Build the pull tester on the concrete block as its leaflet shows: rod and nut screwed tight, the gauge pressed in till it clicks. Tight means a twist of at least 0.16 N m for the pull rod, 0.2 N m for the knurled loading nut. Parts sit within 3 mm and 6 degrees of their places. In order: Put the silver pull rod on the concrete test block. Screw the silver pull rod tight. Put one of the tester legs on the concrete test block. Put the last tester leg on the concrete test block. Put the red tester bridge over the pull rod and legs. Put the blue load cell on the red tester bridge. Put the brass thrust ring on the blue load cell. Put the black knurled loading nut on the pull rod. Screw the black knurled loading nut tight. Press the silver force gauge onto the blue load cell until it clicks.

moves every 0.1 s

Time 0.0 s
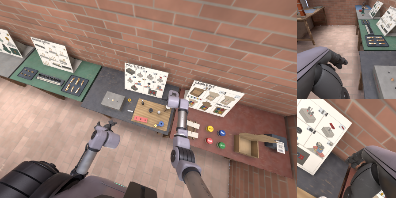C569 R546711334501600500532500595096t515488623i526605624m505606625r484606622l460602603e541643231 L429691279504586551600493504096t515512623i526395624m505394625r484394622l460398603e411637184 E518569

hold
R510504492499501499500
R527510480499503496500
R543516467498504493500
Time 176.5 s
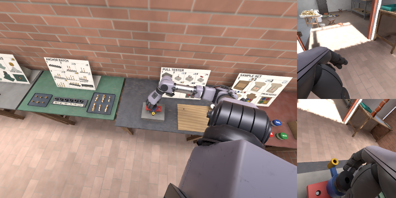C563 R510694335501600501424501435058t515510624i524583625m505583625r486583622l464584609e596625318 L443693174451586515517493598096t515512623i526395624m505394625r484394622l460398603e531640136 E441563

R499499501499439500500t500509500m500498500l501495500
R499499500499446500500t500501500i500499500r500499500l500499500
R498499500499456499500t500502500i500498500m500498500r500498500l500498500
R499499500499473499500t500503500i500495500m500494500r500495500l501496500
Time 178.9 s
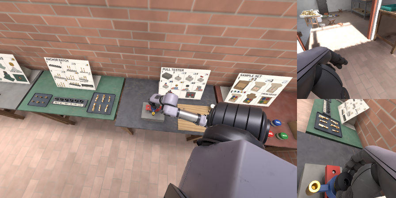C563 R509693334500600499428501569037t515521624i523573625m505574625r487567622l467568609e600640282 L443693173451586515517493598096t515512623i526395624m505394625r484394622l460398603e531640136 E441563

R500501500501562499500
R500501500501561499500
R499501500501562498500
R499501500500563498500
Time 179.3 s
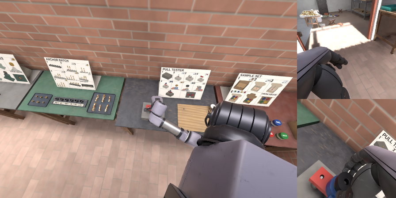C563 R508693335499600499506501600037t515521624i523573625m505574625r487567622l467568609e574652260 L443693173450586515517493598096t515512623i526395624m505394625r484394622l460398603e531640136 E441563

R500500500500561498500
R500500500500555498500
R500500500500547498500t502517496i499490498
R500500500500531498500t501508498i500495499m500497499
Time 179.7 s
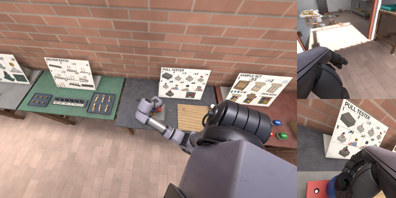C563 R508693335500600500570500571037t515521624i523573625m505574625r487567622l467568609e554655263 L443693173450586515517493598096t515512623i526395624m505394625r484394622l460398603e531640136 E441563

R500500500500515499500t500499500i500499500m500499500
R500500499i500501500m500501500r500501500l500501500
Rt500499500i500501500
Ri500501500m500501500r500502500l500502500
Rt500499500i500501500m500501500r500502500l499502500
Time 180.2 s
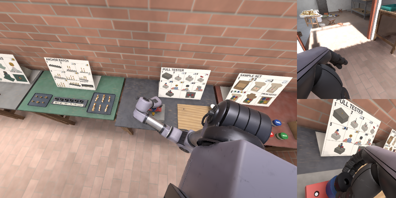C563 R508693335500600500575500566041t515519624i523575626m505576625r487569622l467570609e551655265 L443693173451586515517493598096t515512623i526395624m505394625r484394622l460398603e531640136 E441563

Rt500496500i500504500m500504500r500505500l499504500
Ri500504500l499504500
Rm500502500
Ri500501500m500499500r500504500l499505500
Rr499506500l499506500
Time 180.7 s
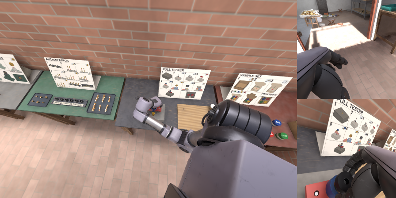C563 R508693335500600500575500566048t515516624i523579626m505579625r487574622l466575609e551655265 L443693173451586515517493598096t515512623i526395624m505394625r484394622l460398603e531640136 E441563

Ri500499500
hold
hold
R500500500500485500500t500498500i500502500m500502500r500502500l500502500
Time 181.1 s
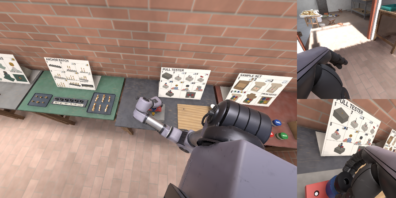C563 R508693335500600500575500566048t515515624i523578626m505578625r486579622l465579609e551655265 L443693173451586515517493598096t515512623i526395624m505394625r484394622l460398603e531640136 E441563

R500500500500469500500t500495500i500505500m500505500r500505500l499505500
R502501498499454500500l499504500
R501501498500445500500
R501500499500440501500
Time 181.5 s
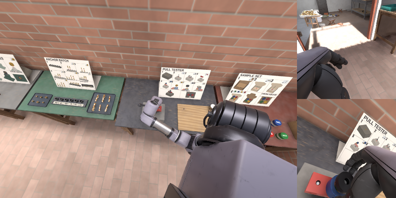C563 R508694334501600499536501593056t515511624i524583626m505583625r486583622l464584609e564654259 L443693173451586515517493598096t515512623i526395624m505394625r484394622l460398603e531640136 E441563

R502499499500439501500
R502499500500437501500
R502499500500439501500
R501499500499438502500
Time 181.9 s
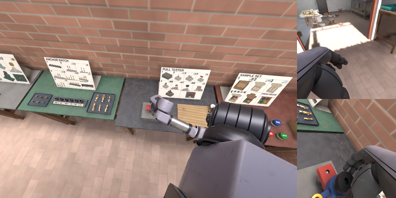C563 R509694334502600500444501583057t515511624i524583626m505583625r486583622l464584609e590647269 L443693173451586515517493598096t515512623i526395624m505394625r484394622l460398603e531640136 E441563

R501499500499439502500
R501499500499440501500
R501500500499441501500
R501499501498441501500
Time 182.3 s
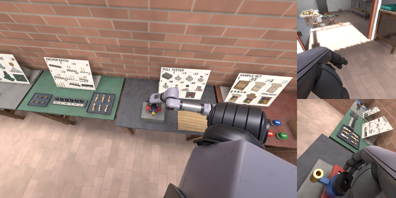C563 R509694334502600501403501523057t515511624i524583626m505583625r486583622l464584609e606629301 L443693173451586515517493598096t515512623i526395624m505394625r484394622l460398603e531639136 E441563

R501499502498442501500
R500499502498441501500
R500499501498440500500t500503500i500499500m500499500r500499500l500499500
R499498501498438500500t500505500i500496500m500495500r500496500l501496500
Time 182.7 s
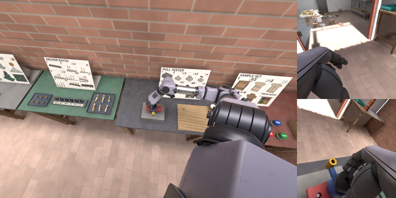C563 R510694335501600501424501435057t515511624i524583626m505583625r486583622l464583609e596625317 L443693173451586515517493598096t515512623i526395624m505394625r484394622l460398603e531640136 E441563

R498498500498439500500t501509500m500498500r500495500l501496500
R498499500498445500500t500501500i500499500r500499500l500501500
R499499500499456500500t500501500i500498500m500498500r500498500l500499500
R500500500499473499500t500503500i500495500m500495500r500495500l501496500
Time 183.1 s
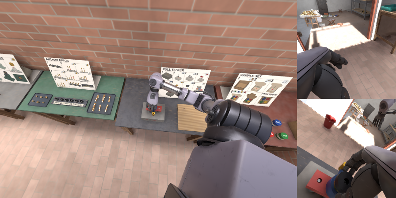C563 R509693335499600500489500401049t515516624i523580626m505580625r486580622l465581610e574639314 L443693173450586515517493598096t515512623i526395624m505394625r484394622l460398603e531640136 E441563

R500500500500488499500l501496500
Ri499495500m500495500r500494500l501496500
Rt500503500i499494500m500495500r501494500l501496500
R500500500500500499500t500503500m500499500r501494500l501496500
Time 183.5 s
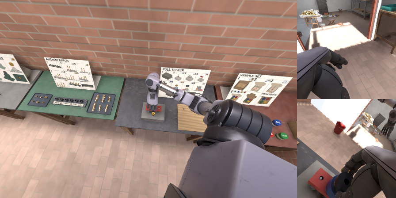C563 R509694335500600499500499400040t515519624i523574626m505575626r487573622l466576610e570641313 L443693173451586515517493598096t515512623i526395624m505394625r484394622l460398603e531640136 E441563

Rt501507499i500495499m500498499l501495500
Rt502524494i499488497m500494498l501495500
Rt504538486i498480494m500489496
Rt504540484i498477493m500487496
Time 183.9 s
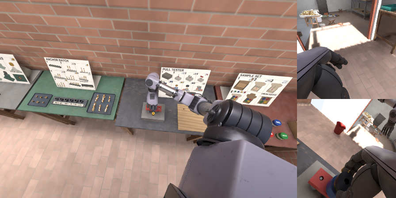C563 R509694335501600500500500400037t515522624i523573626m505575625r487569622l467570610e569641313 L443693173451586515517493598096t515512623i526395624m505394625r484394622l460398603e531640136 E441563

R500499500500501500500t505540484i498475493m500485496r500499500l500499500
R500499500500512500500i498475492r500498500l500498500
R500500499500526500500
R501500499501541500500
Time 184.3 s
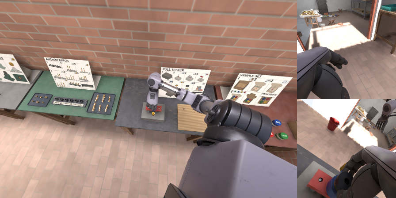C563 R510694335501600500482500402036t514523624i523573626m505575625r487567622l468568610e575638315 L443693173451586515517493598096t515512623i526395624m505394625r484394622l460398603e531640136 E441563

R500500499501552500500
R500500499501557501500
R500500500501559501500
R500500499501559501500
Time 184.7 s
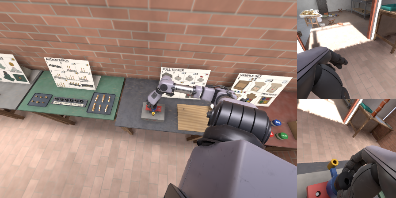C563 R510694335502600500425501434036t514523624i523573625m505575625r487567622l468568610e597624317 L443693173451586515517493598096t515512623i526395624m505394625r484394622l460398603e531639136 E441563

R500500499501557501500
R499500499501557501500
R499500500501558501500
R499500500501558500500t507540483
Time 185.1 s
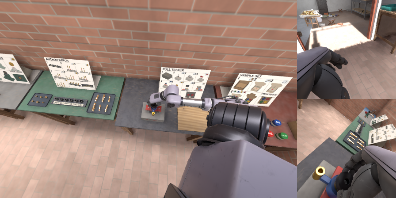C563 R509694334500600498402501519036t513523624i523573625m505575625r487567622l468568610e606629300 L443693173451586515517493598096t515512623i526395624m505394625r484394622l460398603e531639136 E441563

R499500500501560499500
R499500501502553499500
R499500501502545499500
R500500501501529499500
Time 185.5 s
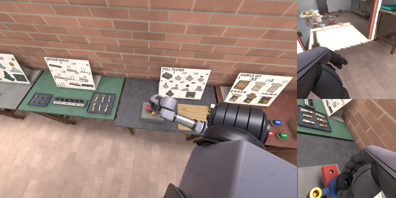C563 R509694334499600499435500576035t513523624i523573625m505575626r487567622l468568610e592645271 L443693173450586515517493598096t515512623i526395624m505394625r484394622l460398603e531640136 E441563

hold
hold
R501500501500501499500t510540484m500484495
hold
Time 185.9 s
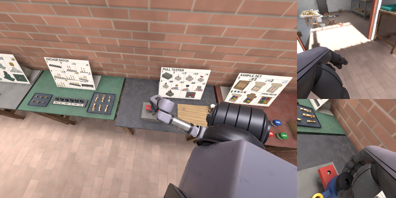C563 R508694334500600499450500587035t512523624i523572625m505575626r487567622l468568610e588647267 L443693173451586515517493598096t515512623i526395624m505394625r484394622l460398603e531640136 E441563

R501500501500501499500
R501500501500509499500
R501500501500520499500
R501500501500527500500
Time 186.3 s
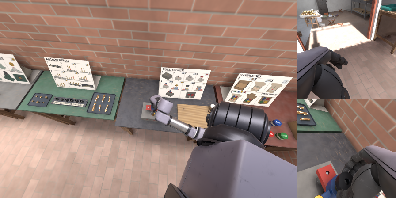C563 R508694334500600499462501592035t514523624i523573625m505575626r487567622l468568610e584649264 L443693173450586515517493598096t515512623i526395624m505394625r484394622l460398603e531640136 E441563

R502500501500530500500
R502500501500531499500
R502500500500530499500
R502500500500530499500
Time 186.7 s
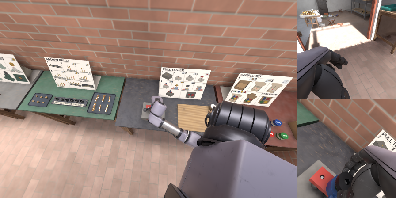C563 R508694334500600499497501600035t513523624i523573625m505575626r487567622l468568610e572652259 L443693173450586515517493598096t515512623i526395624m505394625r484394622l460398603e531640136 E441563

R503500500500530499500t510540483
R503500500500523498500
hold
hold
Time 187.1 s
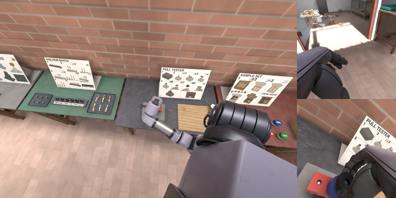C563 R508694335500600500531500595035t513523624i523572625m505575626r487567622l468568610e563654259 L442693173450586515517493598096t515512623i526395624m505394625r484394622l460398603e531640136 E441563

R504500499500511499500
R505500498500521499500
R505500498500526499500
R505500498499526499500
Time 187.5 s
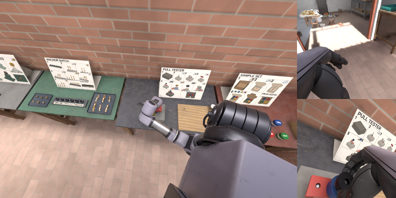C563 R508694335500600500550500587035t514523624i523573625m505575626r487567622l468568610e558655260 L442693174450586515517493598096t515512623i526395624m505394625r484394622l460398603e531640136 E441563

R505500497499526499500
R505500497499525499500
R505500496499517499500
hold
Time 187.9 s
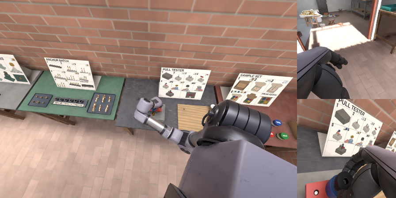C563 R509694334500600500573500568035t514523624i523574625m505574625r487567622l468568610e552655264 L443693174450586515517493598096t515512623i526395624m505394625r484394622l460398603e531640136 E441563

Rt511540483i498474492
hold
R502500498
R501500500
R499500501t508531490i498480495m500489497
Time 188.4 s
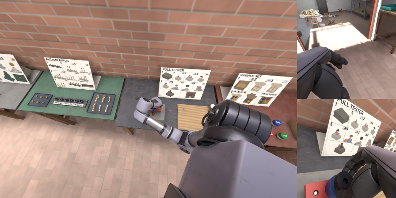C563 R509694334501600500574500567035t514523624i523574625m505573625r487567622l468568610e551655264 L443693173451586515517493598096t515512623i526395624m505394625r484394622l460398603e531640136 E441563

R499500501t503511498i499493499m500496499
Rt501500500i500501500m500501500
Rt501500500r500501500l500501500
Rt501500500i500501500m500501500r500502500l500502500
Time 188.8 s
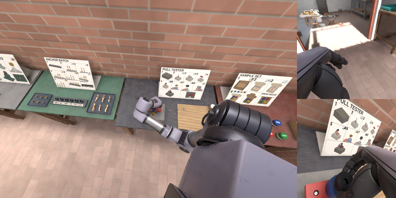C563 R508694335501600499575500567040t514521624i523576626m505575626r487567622l468568610e551655265 L443693173451586515517493598096t515512623i526395624m505394625r484394622l460398603e531640136 E441563

R500500501t501500500i500501500
Rt501498500i500503500m500502500r500504500l499504500
Rt501493500i501506500m500507500r499508500l498508500
Rt501491500m500507500r499511500l498510500
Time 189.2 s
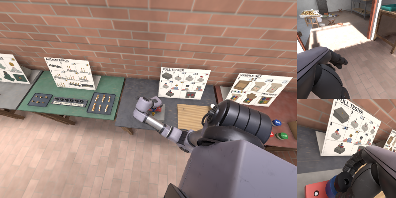C563 R508694335500600499575500566048t514516624i523580626m505580626r487573622l466574610e551655265 L443693173451586515517493598096t515512623i526395624m505394625r484394622l460398603e531640136 E441563

Rt501495500i500503500m500504500
hold
R501495498t500499500i500502500m500502500r500504500l499504500
R503489497i500501500m500501500
